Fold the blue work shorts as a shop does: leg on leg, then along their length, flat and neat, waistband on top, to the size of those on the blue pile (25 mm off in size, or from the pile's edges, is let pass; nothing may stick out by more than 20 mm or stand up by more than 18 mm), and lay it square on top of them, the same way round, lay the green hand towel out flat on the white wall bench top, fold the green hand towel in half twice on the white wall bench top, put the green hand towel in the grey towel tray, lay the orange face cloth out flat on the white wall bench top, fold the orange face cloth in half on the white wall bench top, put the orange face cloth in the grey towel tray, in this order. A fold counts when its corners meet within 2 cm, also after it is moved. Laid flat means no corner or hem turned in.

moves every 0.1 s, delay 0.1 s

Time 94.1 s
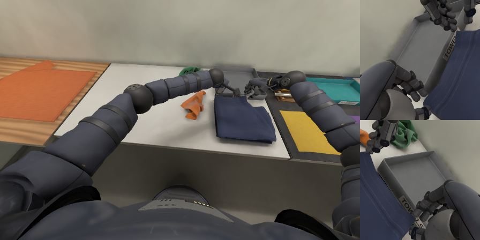C554 R597618379501599511467490594014t515533624i521561626m504561625r488562621l472564609e621578274 L555619382501599516435513425014t515468625i521439625m504439625r487438621l473436609e467568319 E506554

R500517503494500501500 L502516502492501501500
R500516502495501500500 L501516502493500501500
R500514502495500500500 L502514502493500501500
R500509501 L501509502
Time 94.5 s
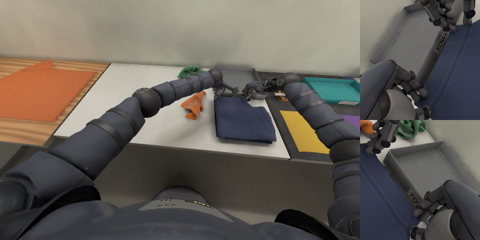C554 R597625379500600503467498594014t515533624i521561626m504561625r488562621l472564609e618579277 L556625383500600505435503424014t515468625i521439625m504439625r487438621l473436609e475570316 E506554

R500503501499500500500
hold
hold
hold
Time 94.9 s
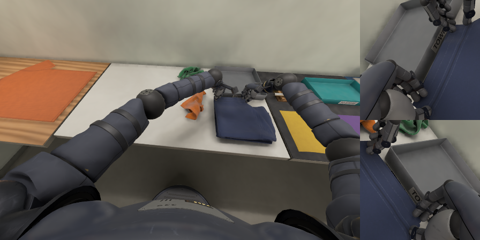C554 R597626379500600502467498594014t515533624i521561626m504561625r488562621l472564609e617580278 L556626383500600504435503424014t515468625i521439625m504439625r487438621l473436609e476570315 E506554

L500500500
R500500499 Lt500499500
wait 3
R500502500 L500502500t499500499
R500504500 L500504500
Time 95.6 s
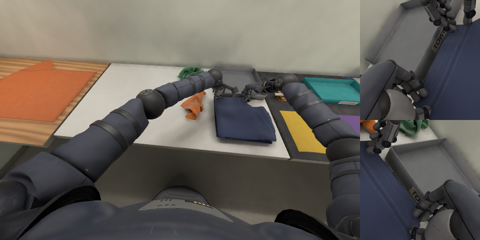C554 R597626379500600502467498594014t515533624i521561626m504561625r488562621l472564609e617580278 L556626383500600504435503424014t515468625i521439625m504439625r487438621l473436609e476570315 E506554

R500506500 L500506500
R500507500 L500508500
R500508500t500499500 L500509500i500499501r500503500l500503500
R500509500i500501500 Lt501495499i500501500m500502499r500506500l500506500
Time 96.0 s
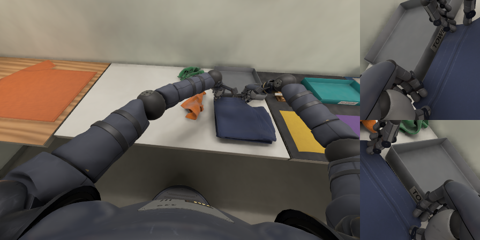C554 R597627380500600503467498594013t515533624i521561625m504561625r488562621l472564609e617580278 L556627383500600504435503424014t514468624i521439625m504439625r487438621l473436609e477571316 E506554

Lt502491498i500504499m500503499
R500510500 L500509501t502487497i500506498m500504499
Lt502488497
R500511500 L500509501t502491498i500504499r500501500
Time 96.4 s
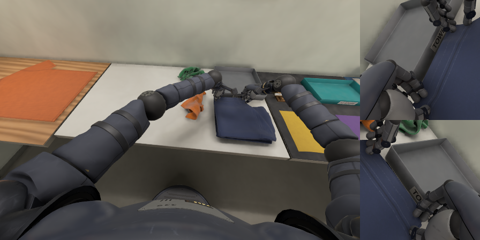C554 R597628380500600503467497594014t515532624i521561625m504561625r488562621l472564609e617581279 L556628383500600504435504424008t514464623i521441624m504441625r487444621l472442609e477571316 E506554

Rt501499500i501501500m500501500 Lt501496499i500502500r500501500l500501500
L500510501t501498500i500501500m500501500
Lt501500500r500501500l500502500
R500511500 Lt501501500i500500501r500501500
Rt501502500r500495500l500495500
R500512500t501508498i500498499m500499499 Lt501502501i500499501m500500501
Rt501513496i499495499m500497499 L500510501
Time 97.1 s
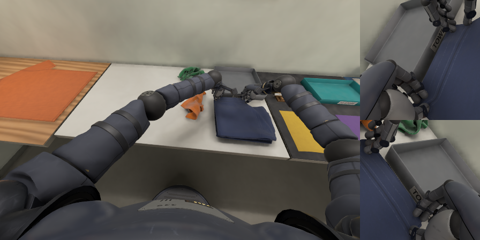C554 R597628380500600503467497595014t515533624i521561625m504561625r488560621l472562609e617581279 L556628384501600505435504424006t514463623i521443625m504442625r487445621l472444609e477571316 E506554

Lr500501500
Ll500501500
Ri500496499
Rt500501500i501497499r500499500l500499500 Lr500501500
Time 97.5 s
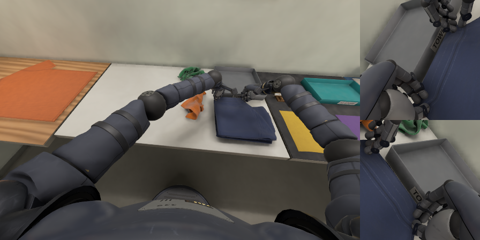C554 R597628380500600504467497594002t516542621i521559624m504558624r488557621l472559609e617581279 L557627384501600505435504424006t514463623i521443625m504442625r487446621l472445609e477571316 E506554

Rt500499501i501498500
R501512499t500497502i500500501m500501501
R501512499t500496502
Ri500501501r500499500l500499500
R501513499t500496501
Rr500498500l500498500
Rt500496501l500499500 Lt501502501
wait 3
Rt500496502
hold
R501510499t500496501 L500508501
R501508499m500500501 L500505501
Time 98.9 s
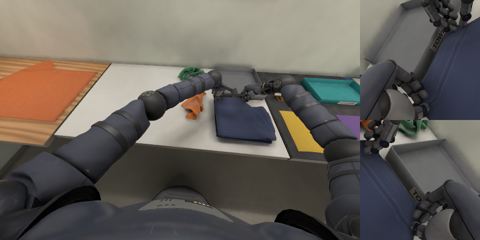C554 R597628380500600504467497594005t515539623i520558625m504558624r488554621l472556609e617581279 L557627384500600505435504424006t514463623i521442625m504442626r487447621l472445609e477571316 E506554

R501506498l500499500 L500504499m500501500
R501505496 L499504498
R501505495 L499504496i500499500
R500506495 L500504495r500501500l500501500
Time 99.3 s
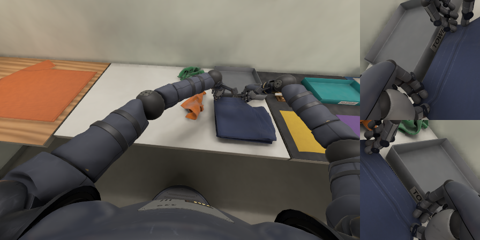C554 R597627379500600503467497594009t515536624i521561625m504559625r488554621l472556609e618580277 L556627382500600504435503424007t514464624i521441625m504442626r487447621l472445609e475571316 E506554

R500506494 L500503495t501501500i500501500
R500506494 L500504495
R500506494 L500504496
R500506495 L500504495
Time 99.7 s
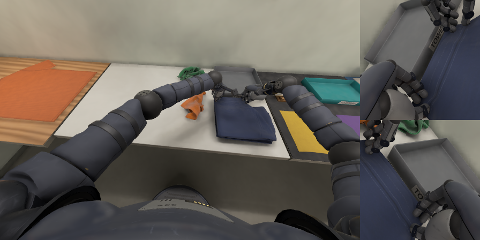C554 R597627377500600503467497594010t515536624i521562626m504559625r488554621l472555609e619581275 L556627381500600504435503424008t514464624i521441626m504442626r487448621l472446609e473571316 E506554

R500506495 L499504495
R500505495 L499504495
R500505496
R500505497
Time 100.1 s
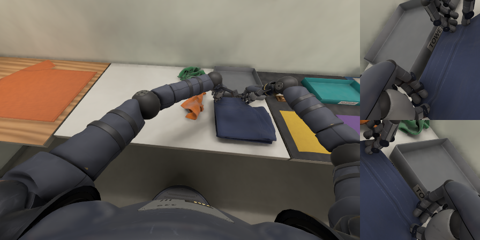C554 R597627376500600503467497594010t515536624i521562626m504559625r488554621l472555609e620581274 L556627379500600505435504424008t515464624i521441626m504442626r487448621l472446609e472572317 E506554

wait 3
R501505499 L500503499
R501505501 L501503501
R501505502 L501503502
R501505503 L501503503
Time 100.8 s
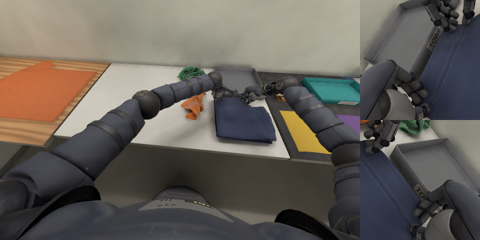C554 R597627376500600503467498594009t515535624i521561625m504558625r488554621l472555609e619581275 L556627380500600504435503424007t515465624i521442625m504443626r487448621l472446609e473572317 E506554

R501505503 L500503504
R502505504 L500503505
R502504504 L500503505
R502504505 L500503505
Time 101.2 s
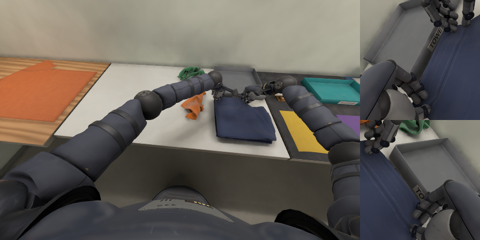C554 R597627378500600502467498594008t515535624i521558625m504558625r488554621l472555609e618581277 L556627381500600504435503424007t515466624i521443625m504443625r487448621l472446609e474571316 E506554

R501504505 L500503506t500499500
R501504505 L500503506
R501504505 L500503506
R501504505 L500503505
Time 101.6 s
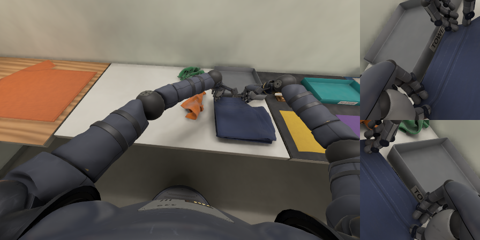C554 R597627379500600502467498594008t515534624i521557624m504558625r488554621l472555609e617581278 L556627383500600504435503424008t515467624i521443625m504443625r487448621l472446609e476571316 E506554

R501504504 L500503504
L501503503
hold
hold
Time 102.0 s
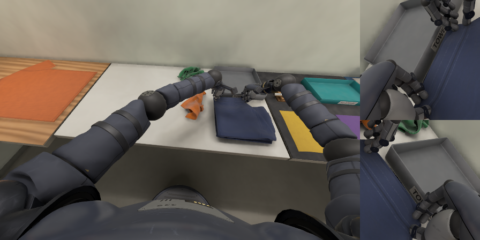C554 R597627380500600502467498594008t515534624i521557624m504558625r488554621l472555609e617581279 L556627384500600504435503424009t515467624i521443625m504443625r487448621l472446609e478571315 E506554

L500503502
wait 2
R500503502 L500503503
R500503504 L500503504
R501504505 L500503505
